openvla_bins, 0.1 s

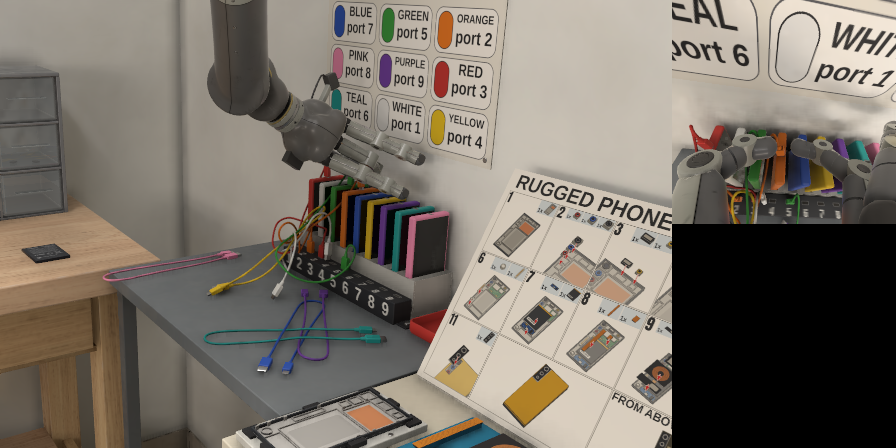R 47 -90 1285, 67 44 60, 60 16 -78, 16, tips 0 -21 158, 30 124 157, 0 18 160, -30 125 157. Base. Camera 473, 4 -96 -29

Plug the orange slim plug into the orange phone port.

129 128 129 127 129 132 27 128 128 128 128 128 128 128 128 128 128 128 128 128 128 128
